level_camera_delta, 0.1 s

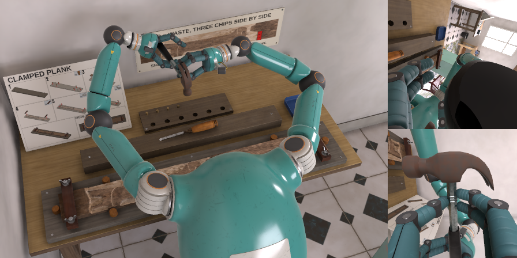R -39 1020 1100, -88 6 -48, -5 -100 -4, 9, tips 0 -13 144, 12 13 145, -12 13 146. L -52 1056 1234, 90 41 11, 37 -88 29, 56, tips 0 36 147, 12 -37 148, -12 -37 148. Base. Camera 1376, 0 77 64, 100 0 0

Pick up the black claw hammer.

R500499500500500500492t500525486i500480490m500480490 L500500499500500500444t500440494i500522508m500523508
